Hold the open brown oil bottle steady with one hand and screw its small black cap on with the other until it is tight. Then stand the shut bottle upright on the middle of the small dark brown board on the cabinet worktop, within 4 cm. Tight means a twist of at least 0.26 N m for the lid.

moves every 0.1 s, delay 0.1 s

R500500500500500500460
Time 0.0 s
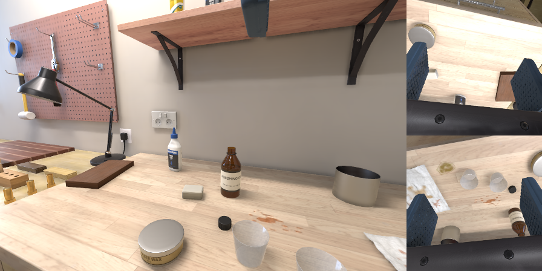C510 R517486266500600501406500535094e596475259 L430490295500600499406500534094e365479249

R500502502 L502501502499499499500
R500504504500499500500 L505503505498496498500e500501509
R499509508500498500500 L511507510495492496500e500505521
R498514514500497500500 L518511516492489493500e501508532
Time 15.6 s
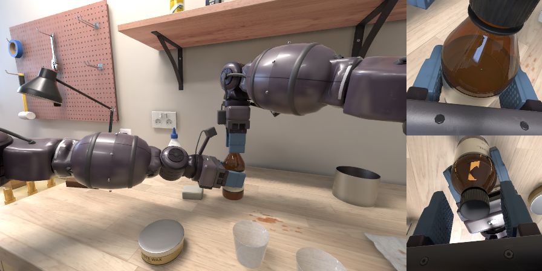C510 R522524358500600500496500400055e565496286 L523546359595526518519500402058e401520317

R501484496 L498496500
R503477492 L495493502
R507471485 L488488504500499500500
R509470478 L480486508500497500500
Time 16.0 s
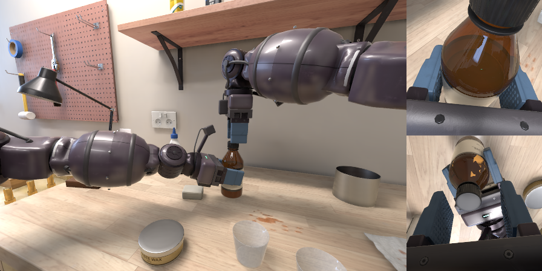C510 R523515354500600500496500400055e566491283 L520544360595526519519500402058e399519316

R513472469 L470487512500493500500
R516477461 L461490516500489500500
R516483460 L454494520500487499500
R515488463 L451498521500485500500
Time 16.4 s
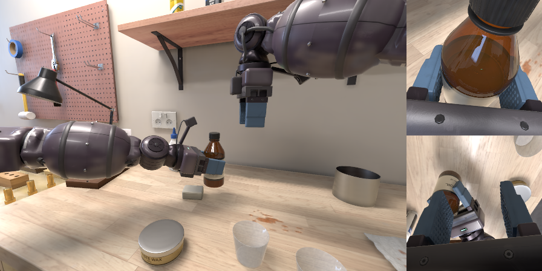C510 R528506341500600501496501400055e577486277 L507539366592526530531500405058e392514312

R510493475 L455501519500486500500
R506496485 L464499515500489500500
R503498491 L468500515500490500500
R502499495 L469499514500490500500
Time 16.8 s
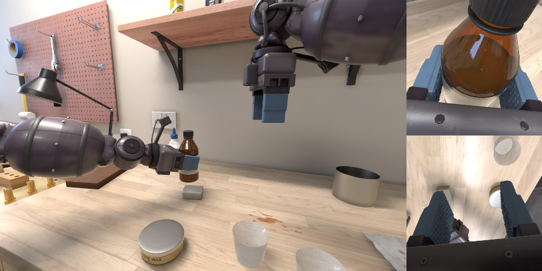C510 R532503331499600500496500400055e588483271 L487540375584526548550500413058e381508303

L470499512500491500500
L471499512500491500500
L470500514500491500500
L468499514500490500500
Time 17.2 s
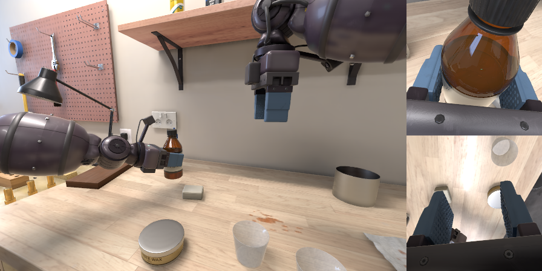C510 R532503330499600500496500400055e588483270 L476540380577526558560500420058e377504299

R500500500500500499500 L465500514500489500500e495486487
L462499515500488500500
L457499518500486500500
L453499519500485500500
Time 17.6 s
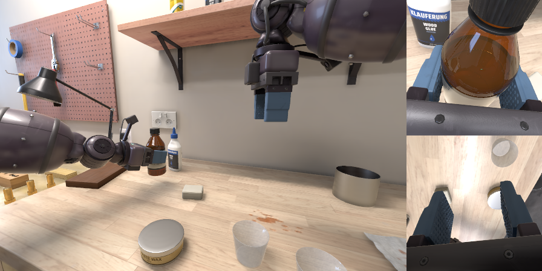C510 R532503330500600500496500400055e588483270 L460540386567526570573499431058e374500294

L450499520500485500500
L447499521500484500500
L446499521500483500500
L446499521500483501500
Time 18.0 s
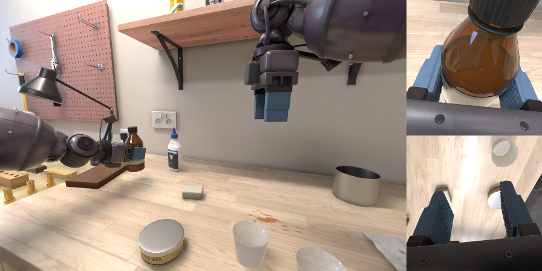C510 R532503330500600500496500400055e588483270 L439540395549526583586499450058e372496289

L447499521500484501500
L448500520500485500500
L453503518500487500500
L459507515500489500500
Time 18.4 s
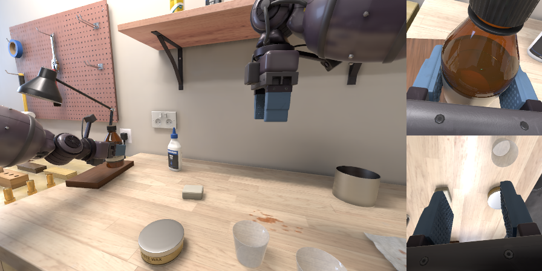C510 R532503330500600500496500400055e588483270 L416540404529526592596499470058e373492288

L470510512501493500500
L479512508
L488511504500499500500
L495508502
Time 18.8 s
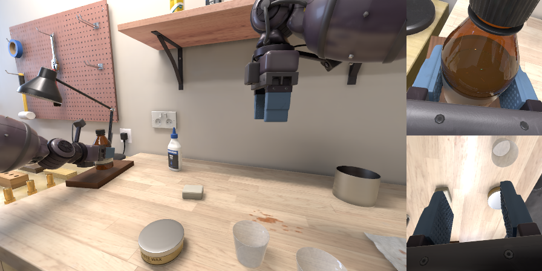C510 R532503330500600500496500400055e588483270 L404545409521526594598499479058e371497289

R501499499 L499504501
L500503500
hold
hold
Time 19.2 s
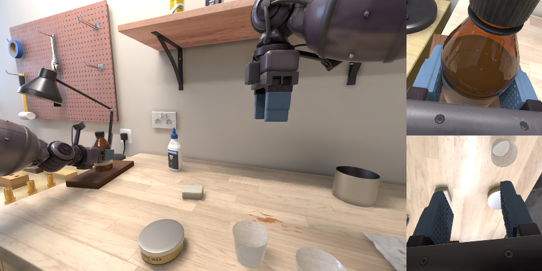C510 R532503330500600500496500400055e588483271 L403546409521526594598499479058e370499290

hold
hold
L500500500500500500500
hold
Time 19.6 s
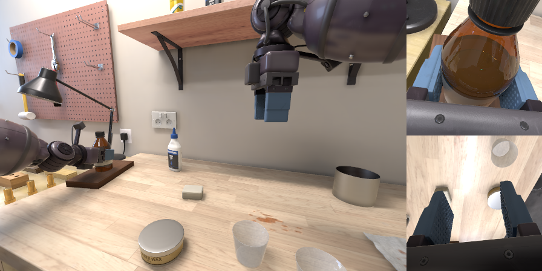C510 R532503330500600500496500400055e588483271 L403546409520526594598500479058e370499290

hold
hold
hold
hold
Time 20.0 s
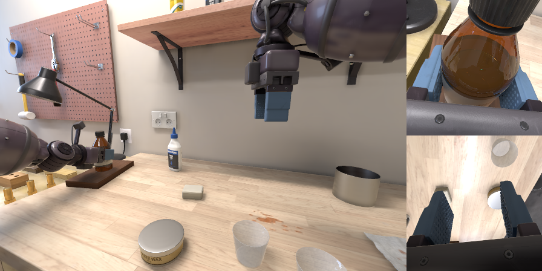C510 R532503330500600500496500400055e588483270 L404546409520526594598500479058e370498290

hold
hold
hold
L500500500500500500536
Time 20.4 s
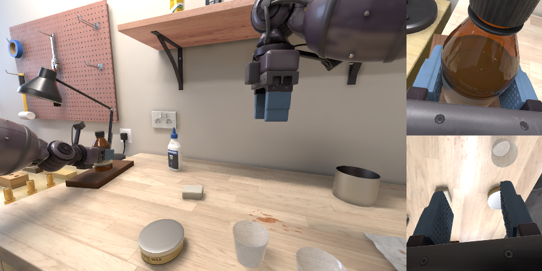C510 R532503330500600500496500400055e588483270 L404546409520526594598500479058e370498290

hold
hold
hold
hold
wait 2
